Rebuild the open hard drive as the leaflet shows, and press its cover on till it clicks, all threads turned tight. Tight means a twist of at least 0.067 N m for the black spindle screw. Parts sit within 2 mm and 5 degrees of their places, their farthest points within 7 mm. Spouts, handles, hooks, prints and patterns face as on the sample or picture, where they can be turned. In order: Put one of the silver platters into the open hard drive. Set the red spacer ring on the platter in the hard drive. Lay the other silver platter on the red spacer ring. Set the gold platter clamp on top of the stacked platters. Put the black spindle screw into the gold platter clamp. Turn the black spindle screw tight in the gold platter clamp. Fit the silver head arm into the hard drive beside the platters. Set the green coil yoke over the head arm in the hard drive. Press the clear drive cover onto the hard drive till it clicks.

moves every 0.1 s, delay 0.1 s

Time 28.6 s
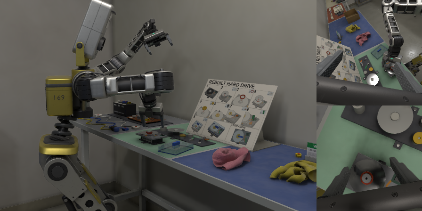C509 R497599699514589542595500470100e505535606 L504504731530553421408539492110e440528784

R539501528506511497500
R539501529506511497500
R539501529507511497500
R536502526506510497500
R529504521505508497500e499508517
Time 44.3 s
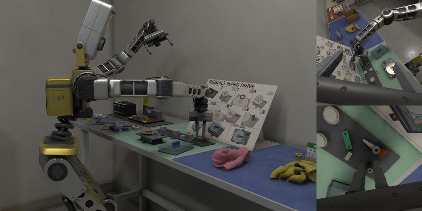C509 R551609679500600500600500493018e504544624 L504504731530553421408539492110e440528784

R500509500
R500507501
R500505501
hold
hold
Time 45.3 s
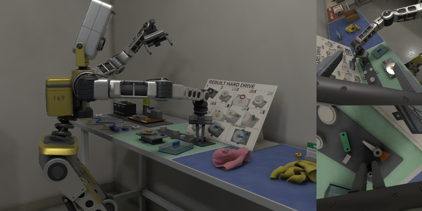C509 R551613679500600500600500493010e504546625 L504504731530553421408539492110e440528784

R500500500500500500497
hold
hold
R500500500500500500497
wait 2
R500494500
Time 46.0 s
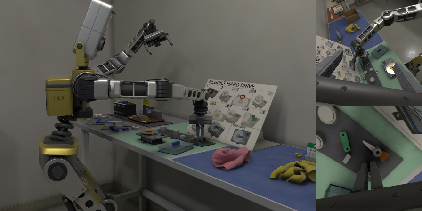C509 R551613679500600500600500493007e504546625 L504504731530553421408539492110e440528784

R498487500500499500500
R490482502500495500500
R480482504500490500500
R471487506500486500500
R465491507500483500500
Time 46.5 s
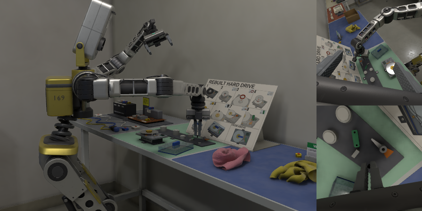C509 R546606680500600500600500501007e505542621 L504504731530553421408539492110e440528784

R462494508499482500500
R463494508499482500500
R463494508500482501500
R463494508500482501500e499491496
R463494508500482501500
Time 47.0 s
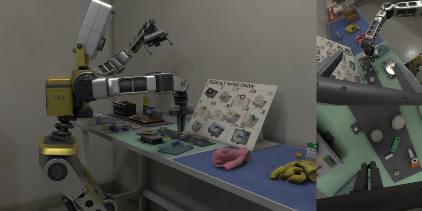C509 R524602684500600500593500538007e505536615 L504504731530553420408539492110e440528784

R462494508500482501500
R462493508500482500500
R463494508500482500500
R463494508500482501500
R464494508500482501500
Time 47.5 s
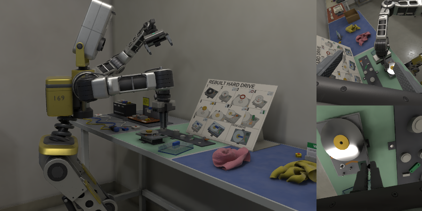C509 R505599688501600500576500565007e505534617 L504504731530553421408539492110e440528784

R467496507500484500500
R472499506500487500500
R483505504500492500500
R494511502500497501500
R499508500
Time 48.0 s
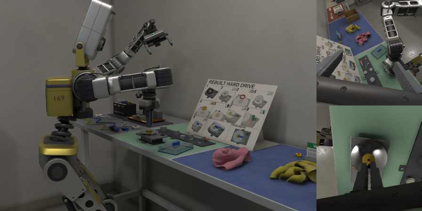C509 R489599692500600500556500583007e504534622 L504504731530553421408539492110e440528784

R500503500
R500500500500500500500
hold
R500500500
R500502500
R500504500
R500505500
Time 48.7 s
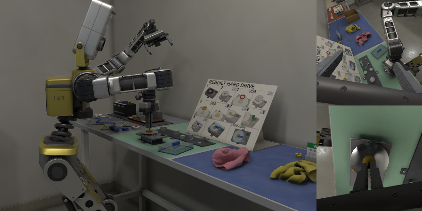C509 R489601692500600500556500583007e504535622 L504504731530553421408539492110e440528784

R500506501
R500506501
R500504500
R500502500
hold
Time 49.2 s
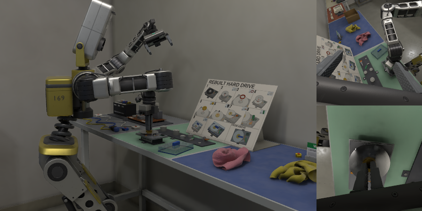C509 R489603692500600500556500583007e504536623 L504503731530553421408539492110e440528784

hold
R500501500500522500500
R500501500500544500500
R500502500500551500500
R500502499500552500500e500496500
R500502499500553500500
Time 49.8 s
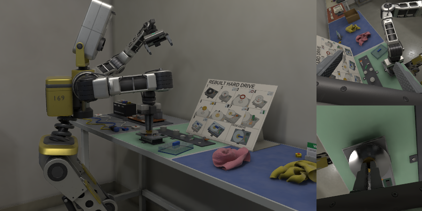C509 R489603692500600500594500535007e504535623 L504504731530553421408539492110e440528784

R500502499500553500500
R499502499500552500500
R499502499500552500500
R499502499500552501500e499495502
R499502499500552501500
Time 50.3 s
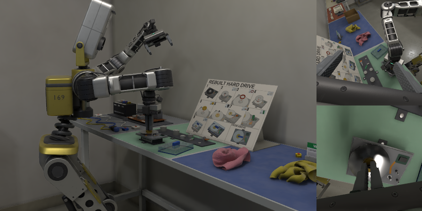C509 R489603692501600501586500449007e504534623 L504504731530553421408539492110e440528784

R498501500499552501500
R498501500499553501500
R498501500500553500500
R498501500500552500500
R498501500500552501500
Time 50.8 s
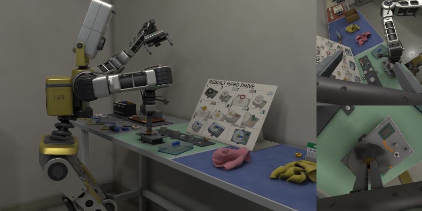C509 R489603692501600500504500400007e504532623 L504504731530553421408539492110e440528784

R498501501501552501500
R498501501501552500500
R498501501501549501500
R498501501500530501500
R499501502500511501500
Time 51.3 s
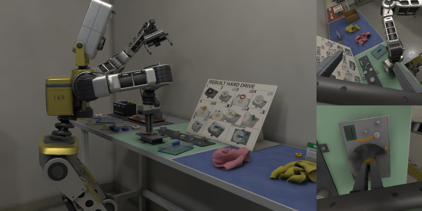C509 R489603692501600500420501440007e504530623 L504504731530553421408539492110e440528784

hold
hold
R499501502501500500508
hold
R499501501
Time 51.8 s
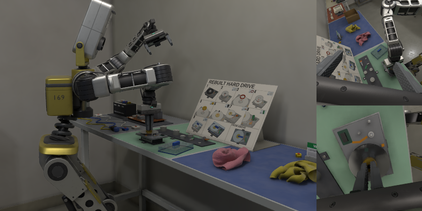C509 R489603692501600500414500448015e503530624 L504504731530553421408539492110e440528784

hold
R500500500500496500500
R500500500500477500500
R500500500500457500500
R500500499500448500500e500501500
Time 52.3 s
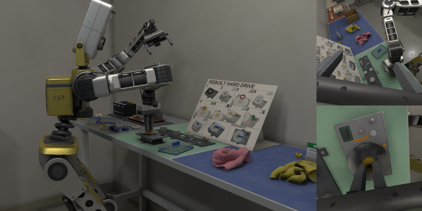C509 R489604692500600500430501429015e504531624 L504504731530553421408539492110e440528784

R500500500500446500500
R500500500500446500500
R500500500500446500500
R500500500500446500500
R500500500500447500500
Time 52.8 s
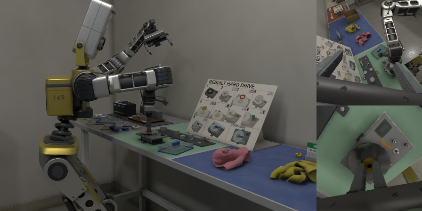C509 R489604692500600500514500401015e504532623 L504504731530553421408539492110e440528784

R500500500500447500500
R500500500500446500500
R500500500500446500500
R500500500500446500500e500499500
R500500500500446500500
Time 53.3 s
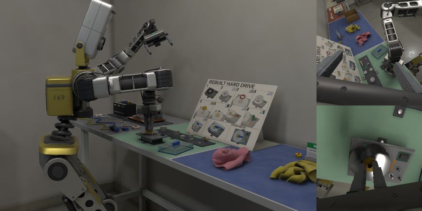C509 R489604692500600500592500461015e504535623 L504504731530553421408539492110e440528784

R500500500500446500500
R500500500500446500500
R500500500500447500500
R500500500500447500500
R500500500500446500500
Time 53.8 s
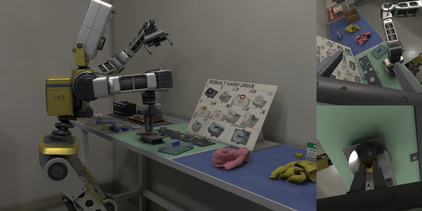C509 R489603692500600500581500559015e504536623 L504504731530553421408539492110e440528784

R500500500500446500500
R500500500500446500500
R500500500500446500500e500500500
R500500500500447500500
R500500500500447500500
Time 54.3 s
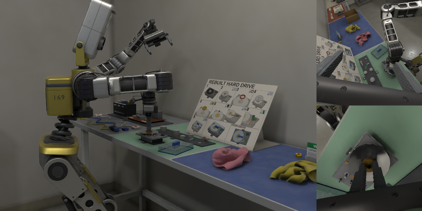C509 R489603692500600500491500600015e504537623 L504504731530553421408539492110e440527784

R500500500500446500500
R500500500500446500500
R500500500500446500500
R500500500500446500500
R500500500500450500500
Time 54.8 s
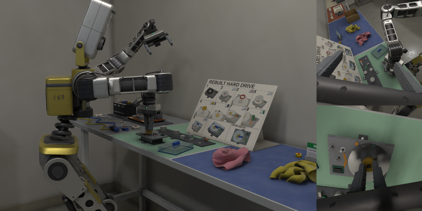C509 R489603692500600500406500534015e505538622 L504504731530553421408539492110e440528784

R500500500500469500500
hold
hold
R500500500500500500495
Re500497500
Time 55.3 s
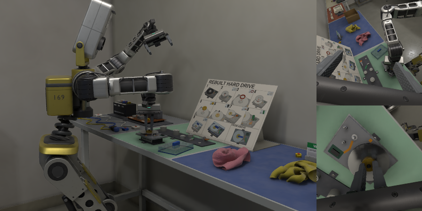C509 R489603692500600500400500497015e505538622 L504504731530553421408539492110e440528784

R500500500500500500496
R500500500500500500497
hold
hold
R499500500500504500497
R499500500500523500500
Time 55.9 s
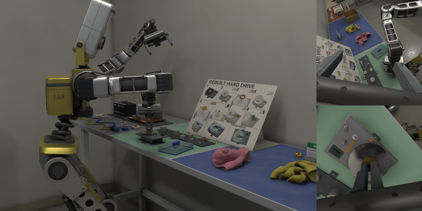C509 R489603692500600500400500498007e505538622 L504504731530553421408539492110e439527784

R499501500500543500500
R499501500500552500500
R499501500500554500500e499496502
R499501500500554501500
R499501500500554501500
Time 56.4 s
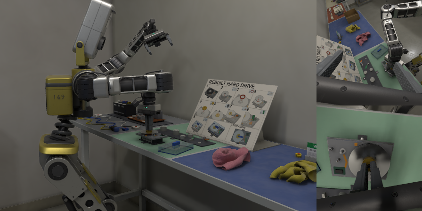C509 R489603692501600500432501574007e504537622 L504504731530553421408539492110e440528784

R499501500500554500500
R499501500500554500500
R499501500500554501500
R499501500501554501500
R499501501500554500500
